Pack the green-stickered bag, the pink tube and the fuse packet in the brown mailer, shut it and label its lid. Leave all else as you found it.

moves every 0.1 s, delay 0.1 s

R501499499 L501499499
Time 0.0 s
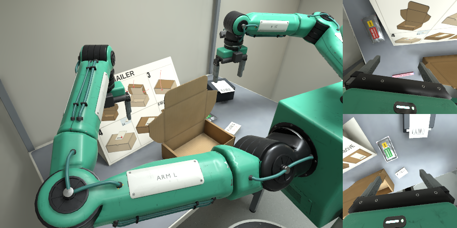C536 R558609459500600500590500543110e648565484 L452615394501600500591499542110e460588306

R501497499 L501497499
R502492500e499494500 L502492500e500491501
R502485500e499486500 L502484500e500483501
R502479500e499481500 L502478499e500479501
R502475499e498479499 L502474499e500478502
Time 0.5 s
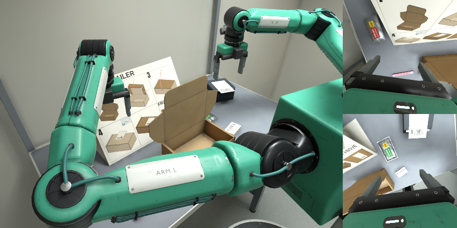C536 R558604459500600500590500543110e648562483 L452611394501600500591499542110e460585306

R501476499e498480500 L501475499e499478502
R501477499e498480500 L501477500e500477502
R501480500e499481500 L501480500e500479501
R502480500e499482500 L501480499e500479501
R502481499e499483501 L502480499e500480501
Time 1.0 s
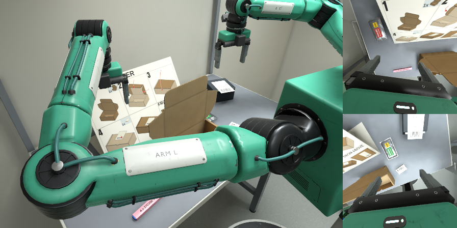C536 R558593459500600500590500543110e647550483 L452599394501600500591499542110e460574306

R502479499e498481500 L502479499e500479501
R501480500e498481500 L502480499e500479501
R501480500e498481500 L501479500e500478501
R502480499e499481500 L501479500e500479502
R502481499e499483500 L502481499e500480501
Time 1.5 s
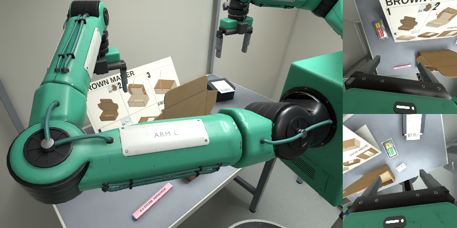C536 R558582459500600500590500543110e647540483 L452588394501600500591499542110e460563306

R502483499e499484501 L502483499e500482501
R502488499e498486502 L502487499e500483500
R501494500
L501498500
hold
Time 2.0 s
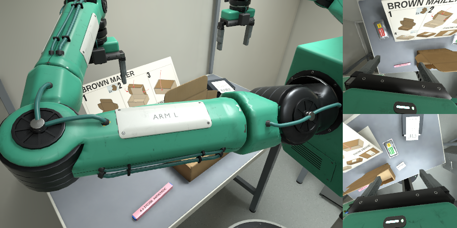C536 R558576459500600500590500543110e647531484 L452582393501600500591499542110e460555305

hold
hold
hold
L502498499 B494504505
B483510514
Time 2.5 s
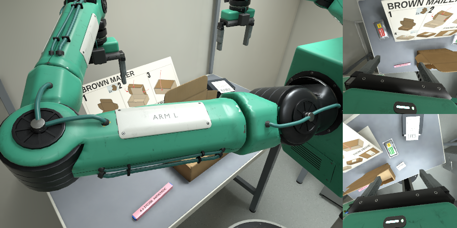C536 R558576459500600500590500543110e647532484 L452582393501600500591499542110e460555306

B471517523
B461523531
B453527537
B448529541
B446530542
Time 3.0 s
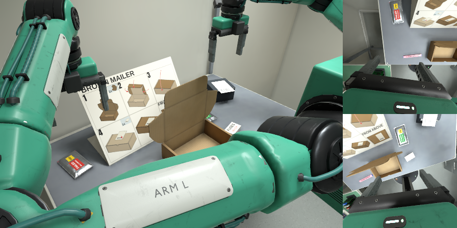C536 R544576429500600500585500552110e633531467 L447582352501600500586499552110e463556271

B448529541
B454526538
B461523533
B471517524
B482511515
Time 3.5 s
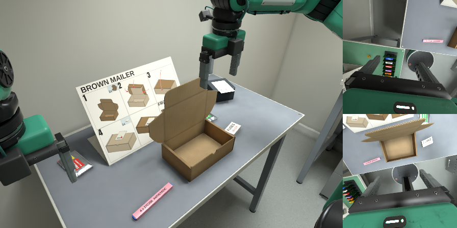C536 R533576389500600501577499564110e615532438 L447582300501600500578499563110e474555220

hold
hold
hold
hold
hold
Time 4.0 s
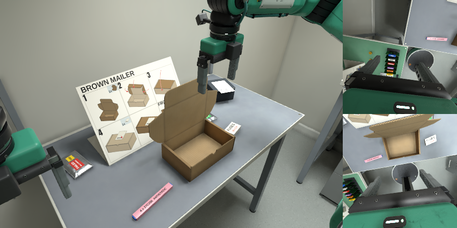C536 R532576387500600500576500565110e612532433 L447582296501600499577499564110e477554212

hold
hold
hold
hold
hold
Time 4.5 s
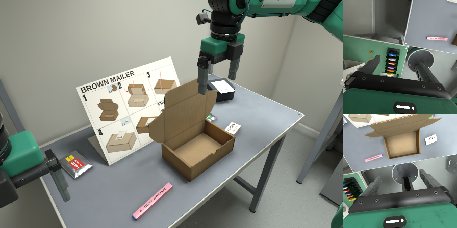C536 R532576385500600500576500565110e612532432 L447582294501600500577499564110e477555211

hold
R502499497499501500500
R502500495497502501500
R501500493494503502500e502502502
R501500490491505502500e504502503
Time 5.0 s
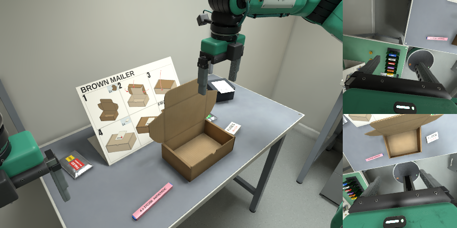C536 R532576384500600497577502563110e612532433 L447582294501600500577499564110e477555211

R501499485487508503500e506503504
R501498481484510503500e507505505
R500495478481512503500e509506506
R499492476479514502500e510507507
R498487475476517501500e512508508
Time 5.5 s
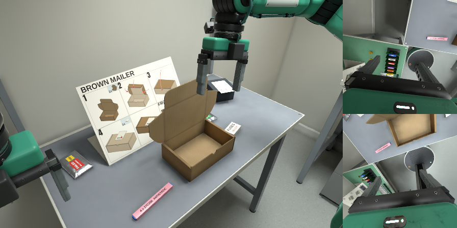C536 R531575374492595470587522545110e617534435 L447582294501600500577499564110e477555211

R497482475472519500500e514509509
R496476476469521499500e516510509
R494470480466524497500e518510509
R491464485464526495500e520511510
R489459492462527493500e521512510
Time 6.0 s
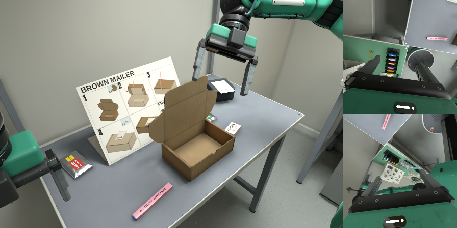C536 R528563362474567430595529492110e625538440 L447582294501600500577499564110e477555211

R487455501458529490500e521513509
R485454513456529488500e523514509
R484454526454530486500e524513508
R484458539452531483500e526515508
R484466552450531482500e526516507
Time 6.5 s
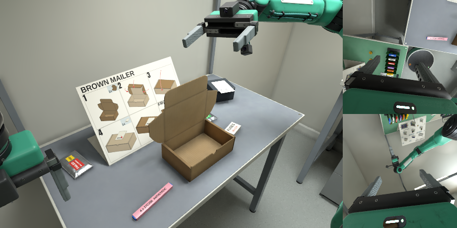C536 R519539369439514422574477437110e638543445 L447582294501600500577499564110e477555211

R487476562449530481500e527515506
R491488572448530480500e528515505
R497501578447530480500e529514504
R504516580447530481500e526513502
R512531578448530480500e526512501
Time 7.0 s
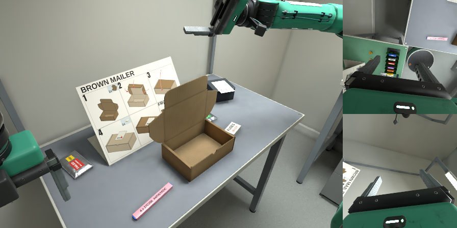C536 R513533406405489471519406472110e653549447 L447582294501600500577499564110e477555211

R521543575449531480500e526512500
R530554568450531480500
R539562557453531480500
R547567545455531480500
R554568533458531480500
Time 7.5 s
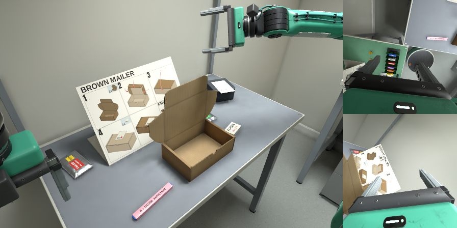C536 R528560442407526524494420560110e669556447 L447582294501600500577499564110e477555211

R559565521461529480500
R563562510464528479500
R564556501468527479500
R563548493472525479500
R562541487475523479500
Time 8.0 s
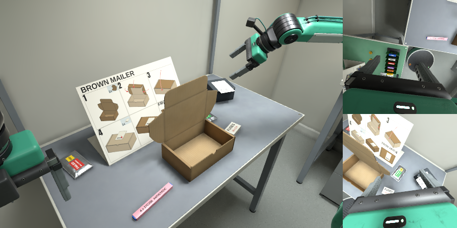C536 R560594449443576531518475595110e683560445 L447582294501600500577499564110e477555211

R559533483478521480500
R554525481481518482500
R549519481484516483500
R544514482487513485500
R537510484489510486500
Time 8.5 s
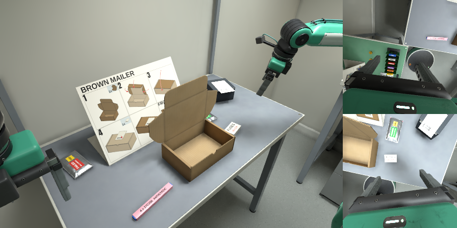C536 R589609440481597513548498588110e692561441 L447582294501600500577499564110e477555211

R531506486491508488500
R524504489493506491500
R517502492495505494500
R510500495497503496500
hold
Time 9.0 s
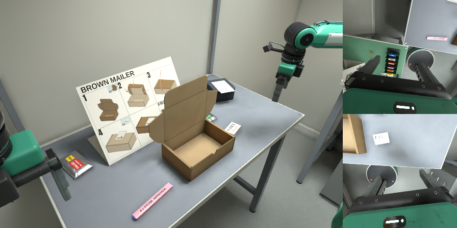C536 R603612434499600500559500581110e696562440 L447582294501600500577499564110e477555211

hold
R501500500
hold
R502499499
R502499499
hold
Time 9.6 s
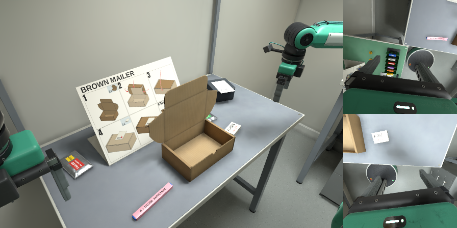C536 R603612434500600500559500581110e696562440 L447582294501600500577499564110e477555211

hold
hold
L501499501500501500500
L501500503499502501500
L501502505498504502500
L501503508498506502500
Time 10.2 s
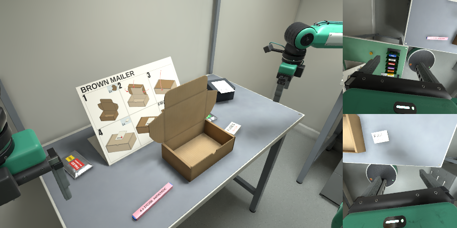C536 R603612434500600500559500581110e696562439 L447582295500600499578501563110e477554212

L501504512498509503500e494493511
L502505515497511503500e492492515
Re499504501 L502508518497513503500e492490516
L503510522497515503500e491489519
L505513525496516503500e489492523
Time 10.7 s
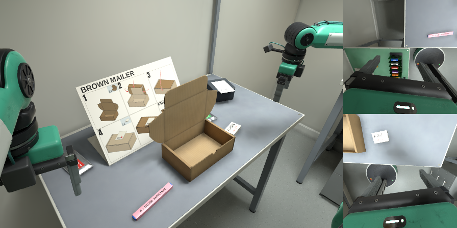C536 R603612434500600500559500581110e696563440 L447586303494600494589508546110e474550218

L507516528496518503500e488494526
L510519532497520502500e487497529
L513522533497521501500e487498531
L516526534497522500500e487502532
L519528536498523499500e487507534
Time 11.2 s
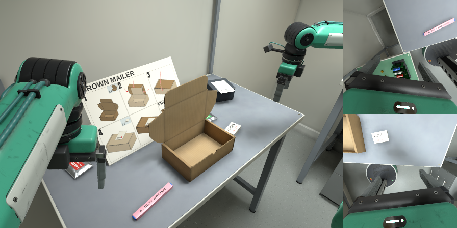C536 R603612434500600500559500581110e696563440 L452597320488599490599513511110e468547231

L523531536498524498500e488510533
L526532534499524498500e489514534
L529532532500522497500e490519532
L531532530501521496500e492519532
L532531527501520495500e494520529
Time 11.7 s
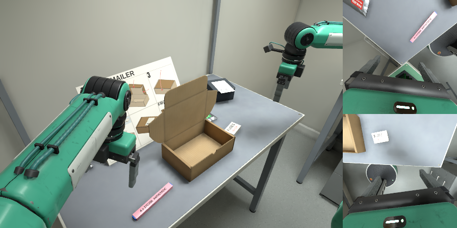C536 R603612434500600500559500581110e696563440 L465614339489599492594508468110e462554249

L532528525502519495500e495523525
R501499499e498499500 L531526521502517495500e496524523
L528522517502514495500e497520520
L525520514502512495500e499519516
L521515511502510496500
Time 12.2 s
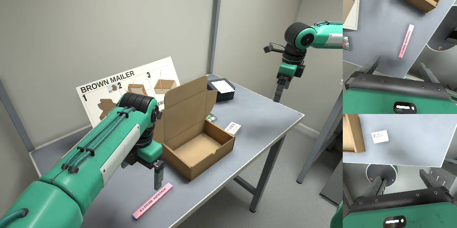C536 R603612434500600500559500581110e697563439 L481629351496600498580502440110e459565262

L517511507502507497500e500514508
L512506505502504498500
L506503501501502499500
L502501499500501500500
L500500499
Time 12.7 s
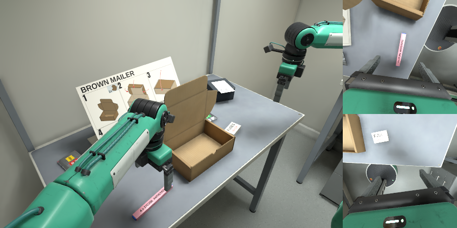C536 R603612434500600500559500581110e697563439 L487633355500600500573500432110e459570266

hold
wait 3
L501498498
L501498497
hold
hold
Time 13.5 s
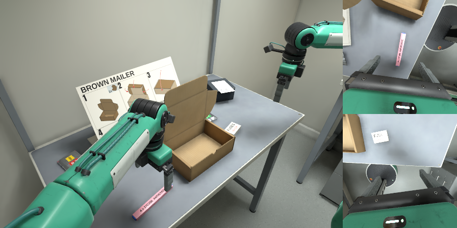C536 R603612434500600500559500581110e697563439 L487633354500600500573500432110e459570266

hold
R487507509500500500483 L500515499500500500460
R472514520 L499532498500500500460
R463519526 L498541497500500500460
R461520527501500500500 L498541497500500500460
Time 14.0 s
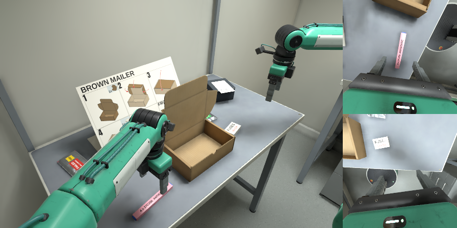C536 R596616440500600499559500581093e691564442 L487642354500600500573500432065e460573266

R461520527 L499537497
R461519527 L500530497
R461519528 L501522498
R461520528e456507506 L501517499
R460521525 L500510499e500502503
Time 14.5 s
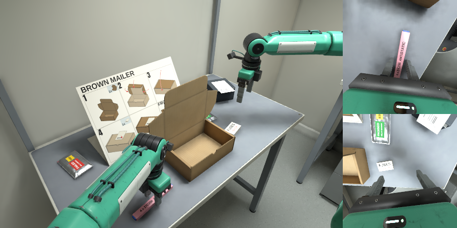C536 R574628455501600499559500581093e670569447 L486659353500600499573500432036e460581267

R458521522
R456522518
R456523513
R457523508
R460522503
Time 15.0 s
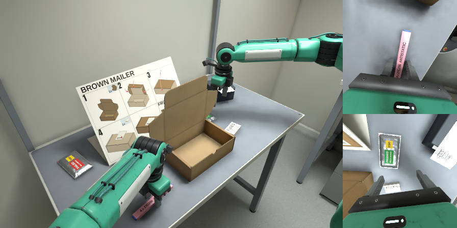C536 R551640465501600499559500581093e645574448 L486661353500600500573500432036e461582267

R468517500
R479511500
R490504500
hold
R501499499
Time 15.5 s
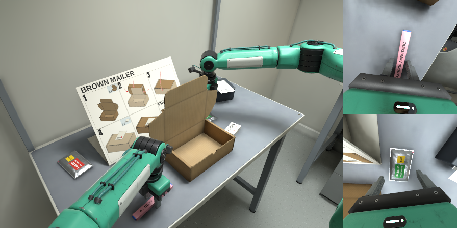C536 R538648465501600500559500581093e629579444 L486661353500600500573500432036e460582267

hold
L501499500
hold
hold
R501498500 L502499501
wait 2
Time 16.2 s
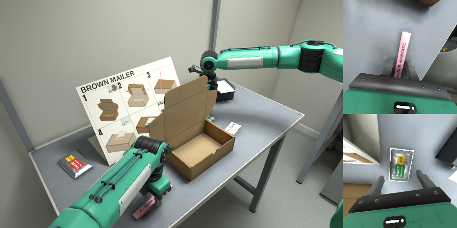C536 R538647466500600500559500581093e629579444 L486661353500600500573500432036e461582267

R501499499
hold
L501499499500500500497
hold
L501499499500500500497
hold
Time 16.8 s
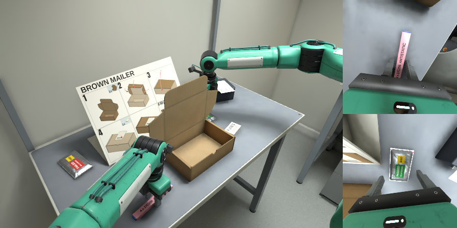C536 R538647465500600500559500581093e629579444 L486661353500600500573500432030e461582267

L501499500501500500497
hold
L501499499500500500497
hold
L501499500500500500497
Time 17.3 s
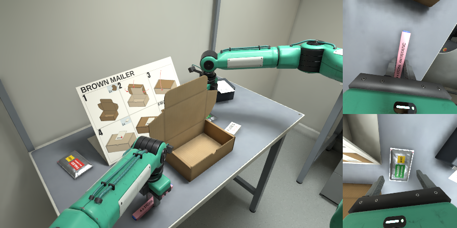C536 R538647465500600500559500581093e629579444 L486661353500600500573500432024e461582267

hold
L501499500500500500497
hold
hold
hold
R501505500 L500489500
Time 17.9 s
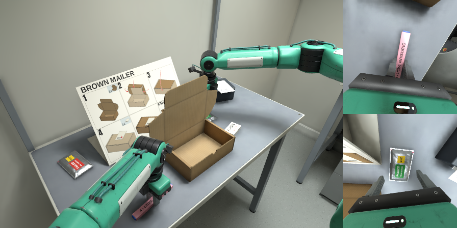C536 R538647465500600500559500581093e629579444 L486661353500600500573500432019e461582267

R502517501500499500500e496507497 L500472501
R502524501e496510496 L499458505500503501500
R502522501500499501500e494511497 L498454510500507501500
R501518501 L499461510500508500500
R501515500 L499470509500506500500
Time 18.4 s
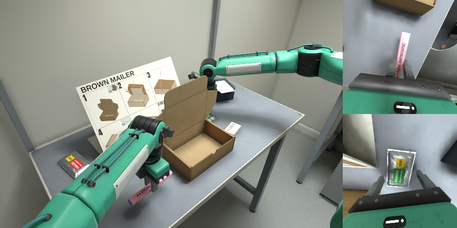C536 R539657466500600500558500582093e628582444 L485644356500600500569500427019e460576267

R501510499 L499482505500504500500
L500492502
R501500499
hold
hold
R501499500500500500497
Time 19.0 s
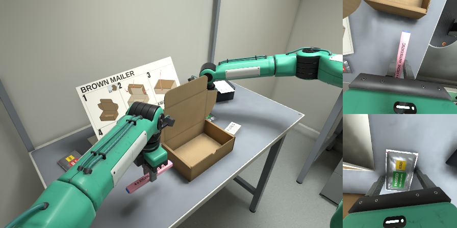C536 R538661466500600500558500582093e628585443 L485638358500600500565500424019e459573269

hold
R501499499500500500497
hold
R501499500501500500497
hold
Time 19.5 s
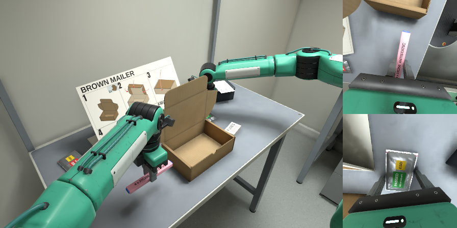C536 R538661466500600500558500582087e627585443 L485638358500600500565500424019e459573269

R501498499500500500497
hold
R501499500500500500497
hold
R501499499500500500497
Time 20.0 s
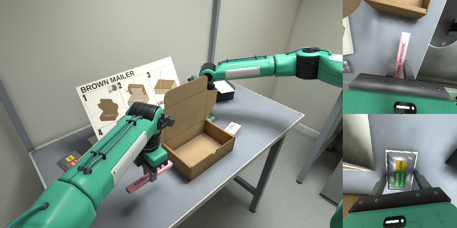C536 R538661466500600500558500582079e627585443 L485638358500600500565500424019e459573269

hold
R502491499500500500497
R505478498
R513472495500501500497
R524475490500502500500
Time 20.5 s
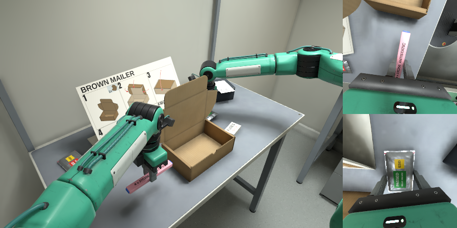C536 R539657466500600500558500582075e629583444 L485638358500600500565500424019e459573269

R536482486500503500497e536488509
R544484483500504500500
R544485477499505500497
R538484470499505500500
R526484463500506500500
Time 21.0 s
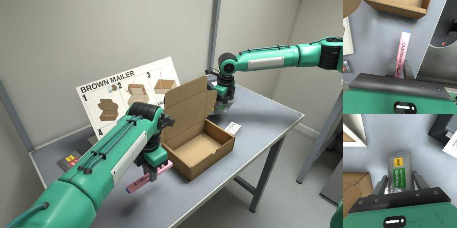C536 R557647458500600501563500578071e650577448 L485638358500600500565500424019e459573269

R512484455500506500500
R497486452499506500500e493494501
R484489453499506499500
R474492456500505499500
R466494459 L500498500
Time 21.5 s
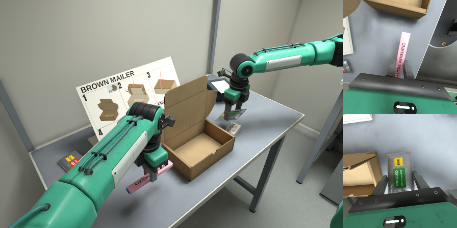C536 R561639436500600501571500570071e654574448 L485638358500600500565500424019e459573269

R462497462499502500500
R460498465e450503491
R460498466500501501500e452502489
R460499467500502501500e451502486
R461499468e453504484
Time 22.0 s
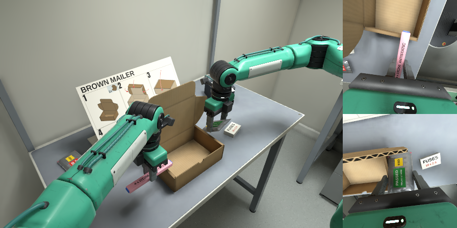C536 R541638416500600500574500567071e629575445 L485638358500600500565500424019e459572269

R463498470500501501500e457502483
R470499475500501501500
R478499482
R488498490
hold
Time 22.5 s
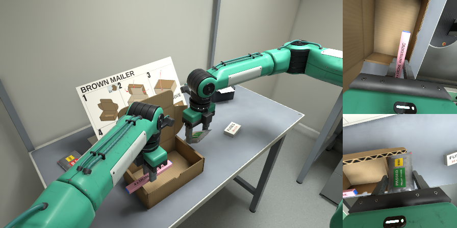C536 R522638401500600500575500566071e609576437 L485638358500600500565500424019e459573269

R501499499
hold
hold
R502484500504501503500 L486499489
R502470499508502506500 L471499478
